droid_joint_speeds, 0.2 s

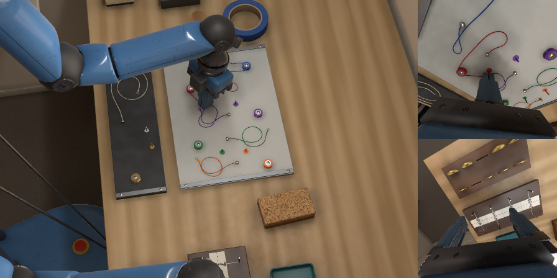R joints -4 8 100 0 -109 4, 482 -187 93, 0 0 -100, 0 100 0, 94. L joints 19 9 86 5 -103 -153, 443 325 18, -12 -12 -98, 72 -70 0, 2. Torso joints 727. Base. Camera 538 -501 1372, -5 47 -88, 100 7 -2

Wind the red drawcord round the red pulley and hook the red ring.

[0.00, 0.00, 0.00, 0.00, 0.00, 0.00, 0.00, 0.00, 0.00, 0.00, 0.00, 0.00, 0.00, 0.87, 0.000, 0.000, 0.000, 0.00]
